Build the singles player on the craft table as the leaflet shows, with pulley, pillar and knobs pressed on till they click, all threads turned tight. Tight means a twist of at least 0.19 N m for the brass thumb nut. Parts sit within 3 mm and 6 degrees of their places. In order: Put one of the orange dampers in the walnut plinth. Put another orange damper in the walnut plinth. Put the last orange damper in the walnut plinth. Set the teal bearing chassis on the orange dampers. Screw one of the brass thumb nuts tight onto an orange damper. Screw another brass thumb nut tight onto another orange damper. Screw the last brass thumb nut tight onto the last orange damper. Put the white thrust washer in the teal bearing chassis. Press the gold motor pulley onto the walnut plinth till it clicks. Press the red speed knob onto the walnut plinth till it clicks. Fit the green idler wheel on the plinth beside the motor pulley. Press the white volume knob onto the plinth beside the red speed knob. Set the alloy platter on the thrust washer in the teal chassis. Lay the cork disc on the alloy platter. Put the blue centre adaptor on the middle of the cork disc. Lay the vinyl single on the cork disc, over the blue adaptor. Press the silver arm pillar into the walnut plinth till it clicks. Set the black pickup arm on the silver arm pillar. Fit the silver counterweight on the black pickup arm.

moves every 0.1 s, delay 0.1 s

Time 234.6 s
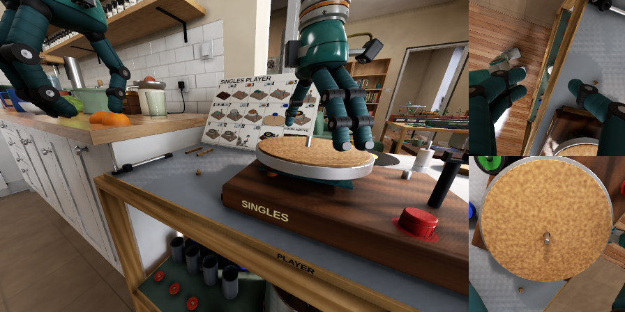C519 R531512316504600499500499400126t500403629i512597632m488596632e598460291 L449499307500600500527500596050t500534645i512467647m488468647e381450276 E500519

R500492500
R500485500
R500479500
R500485500
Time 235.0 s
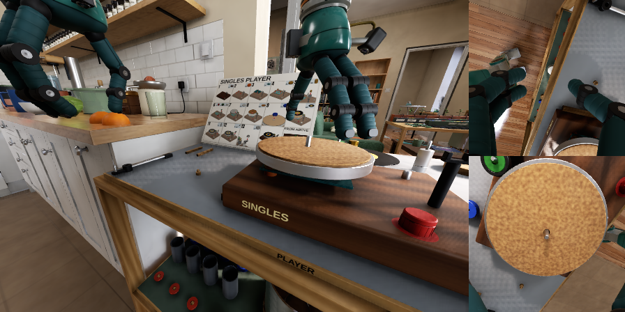C519 R531506316504600499500499400126t500403629i512597632m488596632e598457291 L449499307500600500527500596050t500534645i512467647m488468647e381450276 E500519

hold
hold
R500500500
hold
R501499505500499500500t500507506i500491506m500491506
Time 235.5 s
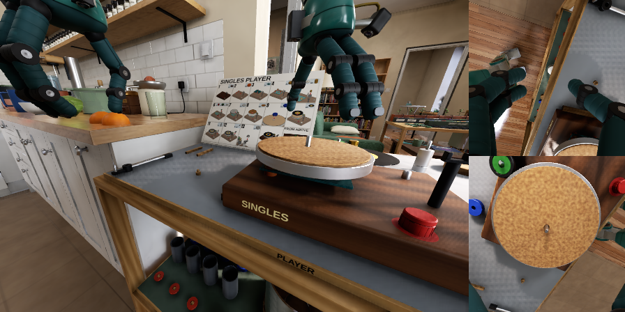C519 R531503316504600499500499400126t500403629i512597632m488596632e597456291 L449499307500600500527500596050t500534645i512467647m488468647e381450276 E500519

R502499514500496500500t500510509i500488509m500487509
R503500525500490500500t500511509i500488508m500488508
R504503536501481501500t500512508i500490506m500490506
R505505542501475502500t500513508i500485507m500487507
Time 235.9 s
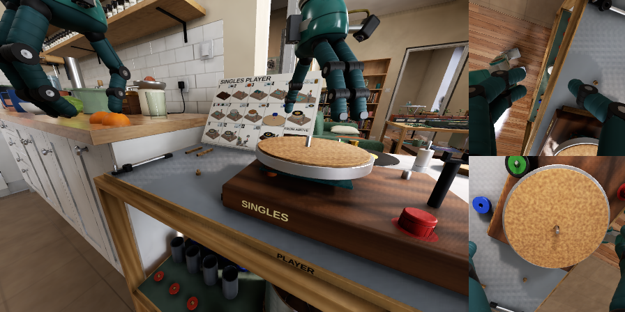C519 R532503324504600499511498401126t500413638i512586640m488585640e595457293 L449499307500600500527500596050t500534645i512467647m488468647e381450277 E500519

R506506544500472502500t500512506i500487506m500488506
R506509546501471501500t500509504i500489504m500489504
R505513545501471501500t500508502i500490502m500490502
R505519541501471501500i500487501m500487501
